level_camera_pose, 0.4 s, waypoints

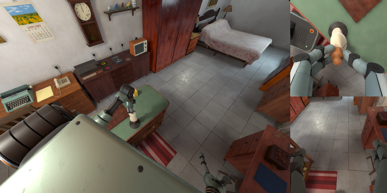R 375 663 29, 58 50 64, 73 3 -68, 126, tips 0 -75 146, 12 74 147, -12 74 147. L -120 686 408, -1 100 0, 8 0 100, 15, tips 0 16 145, 12 -16 146, -12 -16 146. Base. Head 30 52. Camera 967, -1 78 62, 100 1 0
R594666257558550564573503432126t500500500i500500500m500500500 L470672352499600500508500600015t500500500i500500500m500500500 B500500500 E500500

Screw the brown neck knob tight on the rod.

L470672352499600500446500584024t500505500i500496500m500495500 E496500
